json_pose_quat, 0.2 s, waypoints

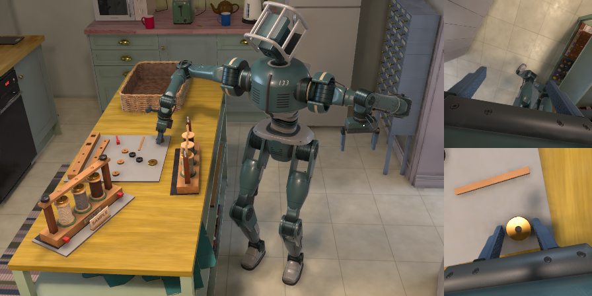R 296 -506 23, 11 -24 -97, -91 -41 0, 53. L 288 442 219, 0 1 -100, 48 -87 -1, 110. Base. Camera 1911 735 1179, -75 -41 -52, -47 88 -3
{"right": {"position": [0.296, -0.506, 0.023], "rotation": [0.071, 0.832, -0.540, 0.109], "gripper": 0.053}, "left": {"position": [0.288, 0.442, 0.219], "rotation": [0.004, -0.968, -0.250, -0.003], "gripper": 0.110}, "base": [0.000, 0.000, 0.000]}

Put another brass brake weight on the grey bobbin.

{"right": {"position": [0.296, -0.506, 0.042], "rotation": [0.068, 0.833, -0.539, 0.107], "gripper": 0.027}, "left": {"position": [0.289, 0.441, 0.219]}}
